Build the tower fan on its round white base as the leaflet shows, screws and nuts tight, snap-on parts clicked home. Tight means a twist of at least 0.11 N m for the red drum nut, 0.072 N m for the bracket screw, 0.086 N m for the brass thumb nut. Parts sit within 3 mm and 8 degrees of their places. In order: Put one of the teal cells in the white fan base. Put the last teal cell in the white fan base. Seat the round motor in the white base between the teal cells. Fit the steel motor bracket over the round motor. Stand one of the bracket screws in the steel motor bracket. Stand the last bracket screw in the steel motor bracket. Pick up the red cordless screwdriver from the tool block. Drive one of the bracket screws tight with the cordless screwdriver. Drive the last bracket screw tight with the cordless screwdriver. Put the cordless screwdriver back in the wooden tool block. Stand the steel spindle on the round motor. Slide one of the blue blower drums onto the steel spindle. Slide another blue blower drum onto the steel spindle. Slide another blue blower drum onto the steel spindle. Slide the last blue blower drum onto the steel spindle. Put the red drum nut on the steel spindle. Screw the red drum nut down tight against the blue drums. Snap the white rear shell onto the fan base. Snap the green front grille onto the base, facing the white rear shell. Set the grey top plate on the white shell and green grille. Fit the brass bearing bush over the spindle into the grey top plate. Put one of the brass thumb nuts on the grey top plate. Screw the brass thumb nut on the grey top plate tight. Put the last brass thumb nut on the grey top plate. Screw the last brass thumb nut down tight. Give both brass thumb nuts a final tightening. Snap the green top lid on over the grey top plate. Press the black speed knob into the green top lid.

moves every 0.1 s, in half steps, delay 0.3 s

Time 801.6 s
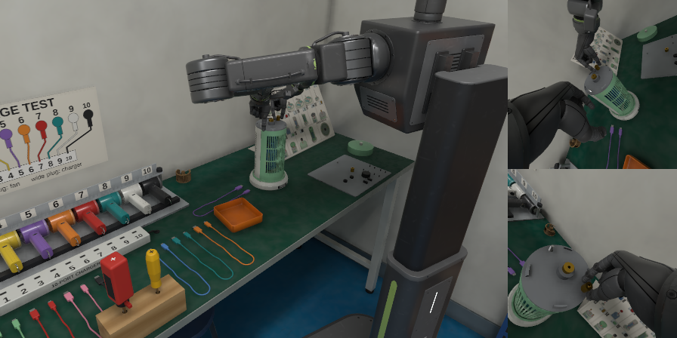C529 R532634591498600499417499556000t503529605i523545606m506537564r492535556l482534550e622563588 L516624546501600501498501400023t513485604i513436605m506463562r492467555l482467550e483563456

Ri497496498
Rt507504499
Rt508504498i496496498
Ri496496498
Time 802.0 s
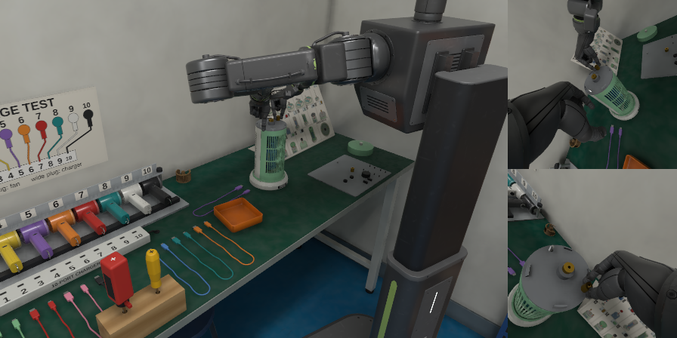C529 R532634591498600499417499556000t505529605i520545606m506537564r492535556l482534550e622563588 L516624546501600501498501400023t513485604i513436605m506463562r492467555l482467550e483563456

Rt508505498i496495498
hold
Rt506507498
Rt503499500i499503500
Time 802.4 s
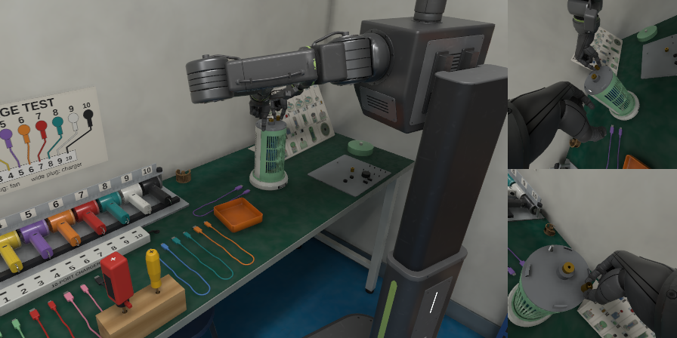C529 R532634591498600499417499556003t508527605i516547606m506537564r492535556l482534550e622563588 L516624546501600501498501400023t513485604i513436605m506463562r492467555l482467550e483563456

Rt502496500i499505500
Rt500496500i500505500
Rt495498500i504502500
Rt491502500i509499500
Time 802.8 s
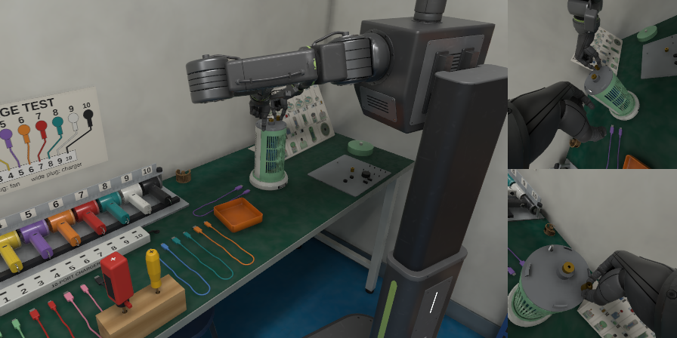C529 R532634591498600499417499556006t513525605i513549606m506537564r492535556l482534550e622563588 L516624546501600501498501400023t513485604i513436605m506463562r492467555l482467550e483563456

Rt489505500i510495500
Rt493506500i507494500
Rt499507499i502494499
Rt504508499i497493498
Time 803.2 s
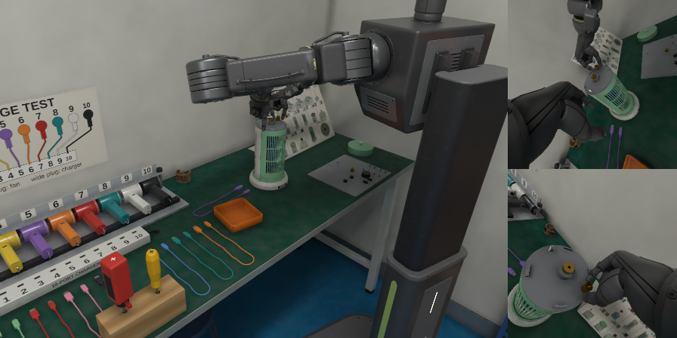C529 R532634591498600500417499556010t508522605i517552606m506537564r492535556l482534550e622563588 L516624546501600501498501400023t513485604i513436605m506463562r492467555l482467550e483563456

Rt506507499i495492498
Rt506504500i496495499
Rt506503500i497496499
Rt506503500
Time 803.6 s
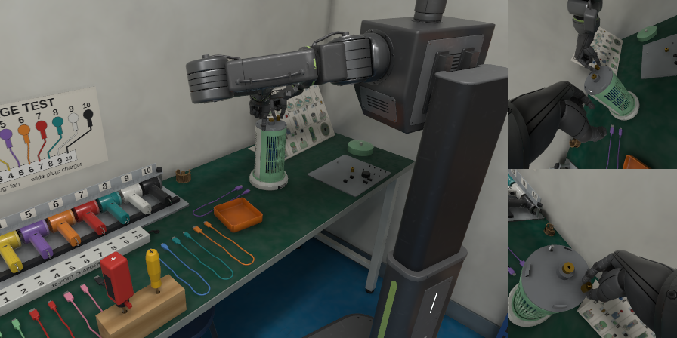C529 R532634591498600500417499556000t503530605i522544605m506537564r492535556l482534550e622563588 L516624546501600501498501400023t513485604i513436605m506463562r492467555l482467550e483563456

Rt507503499i497496498
Rt508503499i496496498
Rt509504499i496496498
Ri496495498
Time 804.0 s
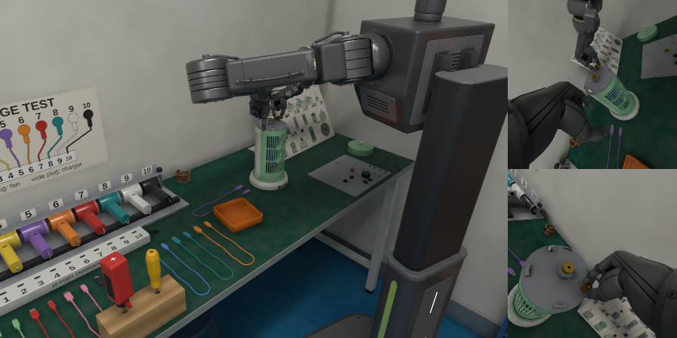C529 R532634591498600499417499556000t504529605i520545606m506537564r492535556l482534550e622563588 L516624546501600501498501400023t513485604i513436605m506463562r492467555l482467550e483563456

Rt508506498
Rt507506498
Rt505499500i499501500
Rt504496500i499504500
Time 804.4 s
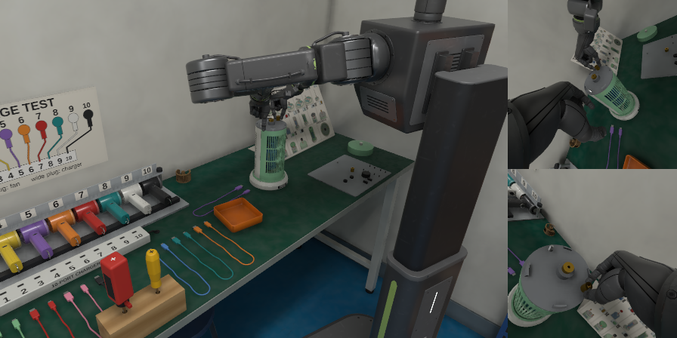C529 R532634591498600500417499556003t509527605i515548606m506537564r492535556l482534550e622563588 L516624546501600501498501400023t513485604i513436605m506463562r492467555l482467550e483563456

Rt502496500i499505500
Rt498497500i502503500
Rt492500500i507500500
Rt489504500i510497500
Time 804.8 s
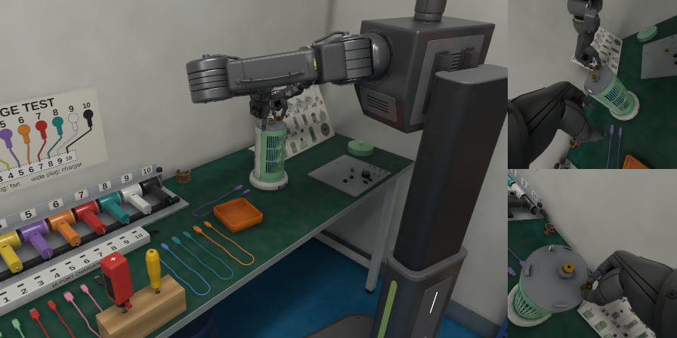C529 R532634591498600499417499556008t513524605i513550606m506537564r492535556l482534550e622563588 L516624546501600501498501400023t513485604i513436605m506463562r492467555l482467550e483563456

Rt490506500i509495500
Rt496507500i504494500
Rt502507500i498493499
Rt506508499i495492498
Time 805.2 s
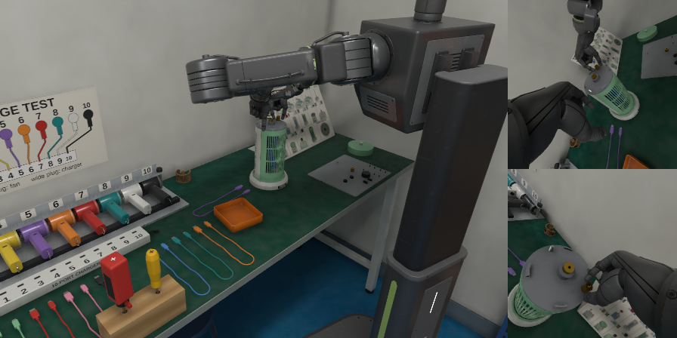C529 R532634591498600499417499556008t504524605i521551606m506537564r492535556l482534550e622563588 L516624546501600501498501400023t513485604i513436605m506463562r492467555l482467550e483563456

Rt507505500
hold
Rt506503499i497496498
Rt507503499
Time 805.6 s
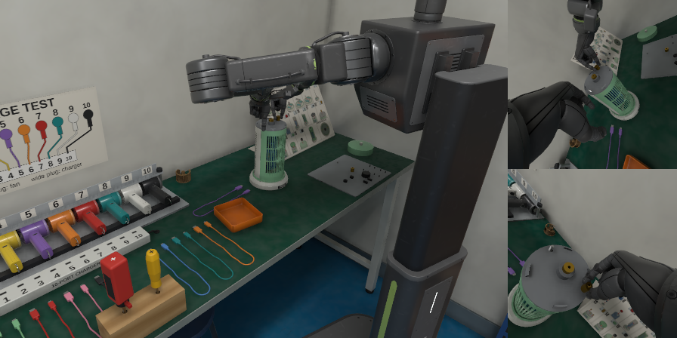C529 R532634591498600500417499556000t504530605i521545606m506537564r492535556l482534550e622563588 L516624546501600501498501400023t513485604i513436605m506463562r492467555l482467550e483563456

Ri496496498
Rt508504499
Ri496496498
Rt508506498
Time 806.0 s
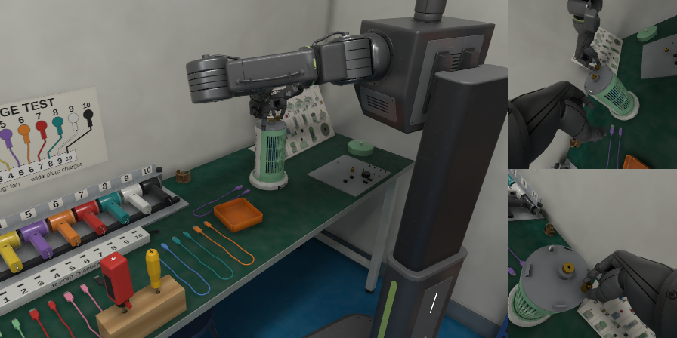C529 R532634591498600499417499556001t506528605i519546606m506537564r492535556l482534550e622563588 L516624546501600501498501400023t513485604i513436605m506463562r492467555l482467550e483563456

hold
Rt505500499i499501500
Rt503497500i499503500
Rt503496500i499505500
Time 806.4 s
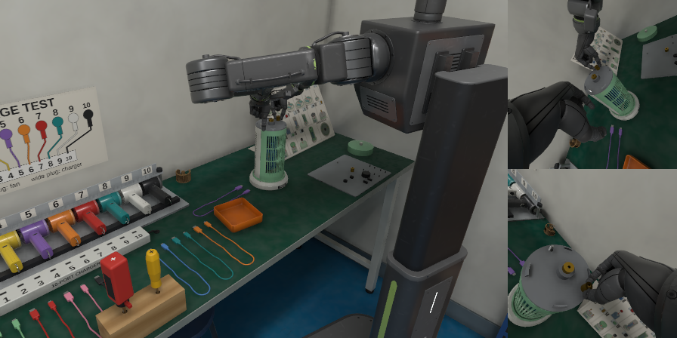C529 R532634591498600500417499556004t510526605i514548606m506537564r492535556l482534550e622563588 L516624546501600501498501400023t513485604i513436605m506463562r492467555l482467550e483563456

Rt500497500i501504500
Rt494499500i505501500
R504500500t490502500i509498500
Rt489505500i510495500
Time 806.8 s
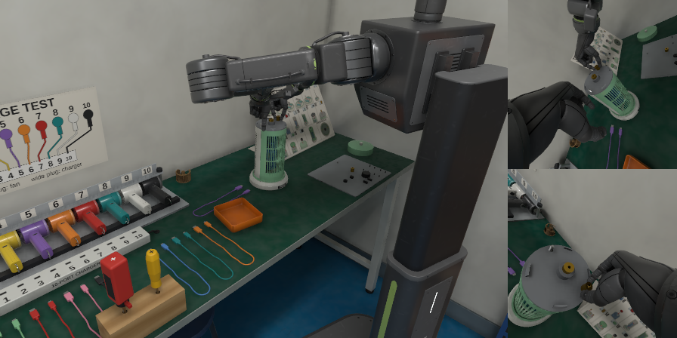C529 R532634591498600500417499556009t514523605i513552606m506537564r492535556l482534550e622563588 L516624546501600501498501400023t513485604i513436605m506463562r492467555l482467550e483563456

Rt494506500i506494500
Rt499507500i500493500
Rt505508500i496492499
Rt506508499i495492498
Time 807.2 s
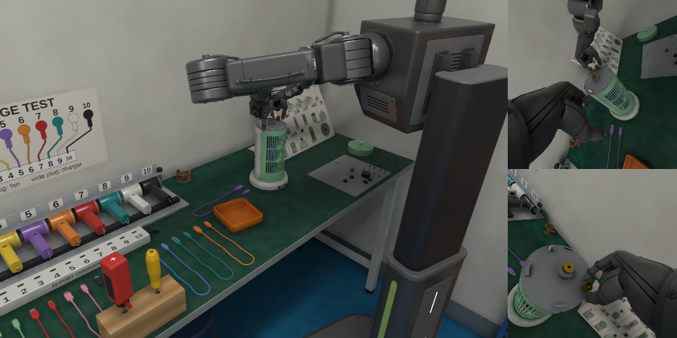C529 R532634591498600499417499556006t503525605i524550606m506537564r492535556l482534550e622563588 L516624546501600501498501400023t513485604i513436605m506463562r492467555l482467550e483563456

Rt506504499i496495498
hold
Rt506503499i497496498
Rt507503499i497496498
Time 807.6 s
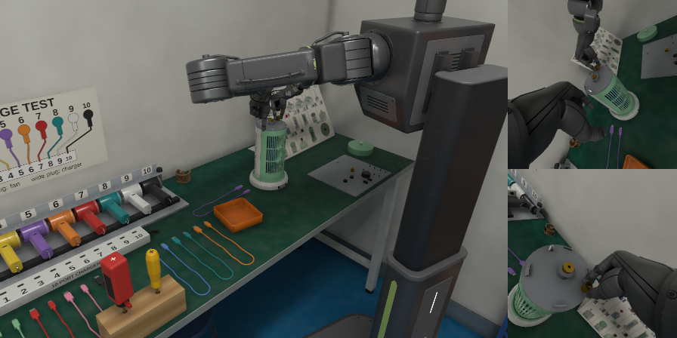C529 R532634591498600499417499556000t504530605i521544606m506537564r492535556l482534550e622563588 L516624546501600501498501400023t513485604i513436605m506463562r492467555l482467550e483563456

Rt507504499i496496498
Rt508504499i496496498
Rt508505499i497495498
Ri498494498
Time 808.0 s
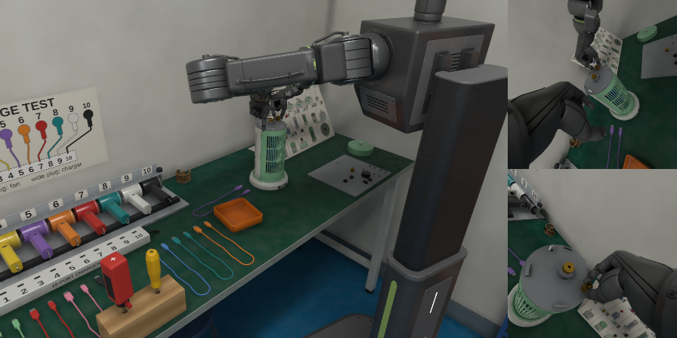C529 R532634591498600499417499556001t506528605i519546606m506537564r492535556l482534550e622563588 L516624546501600501498501400023t513485604i513436605m506463562r492467555l482467550e483563456

Rt506507498
Rt503499500i499502500
Rt503496500i499505500
Rt501496500
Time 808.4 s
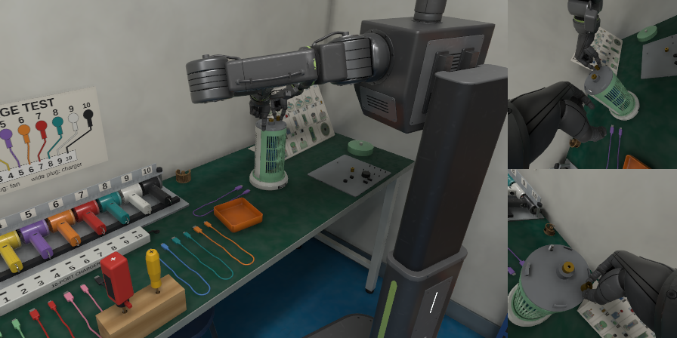C529 R532634591498600499417499556004t511526605i514548606m506537564r492535556l482534550e622563588 L517624546501600501498501400023t513485604i513436605m506463562r492467555l482467550e483563456

Rt497498500i503503500
Rt491501500i508499500
Rt489504500i511496500
Rt492506500i508494500
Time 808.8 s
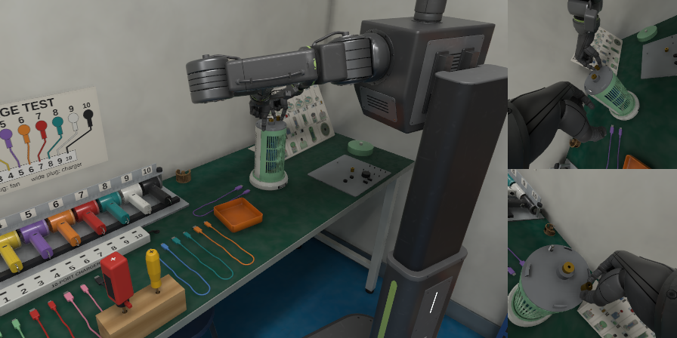C529 R532634591498600500417499556010t513522605i513552606m506537564r492535556l482534550e622563588 L516624546501600501498501400023t513485604i513436605m506463562r492467555l482467550e483563456

Rt498507499i503494499
Rt503508499i497493499
Rt506508499i495492498
Rt506504500i496495499
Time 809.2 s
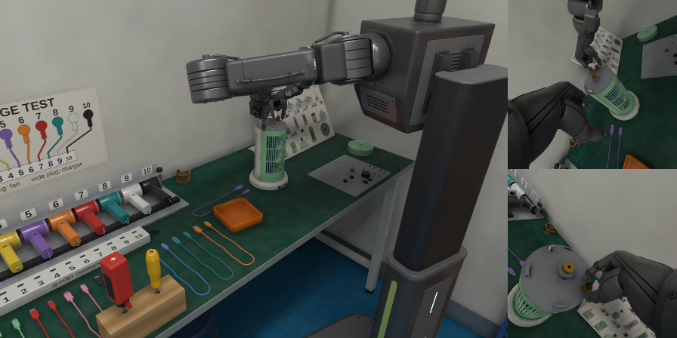C529 R532634591498600499417499556006t502525605i524549606m506537564r492535556l482534550e622563588 L516624546501600501498501400023t513485604i513436605m506463562r492467555l482467550e483563456

hold
Rt506503500i497496499
Rt507503499i497496498
Rt507503499i496496498
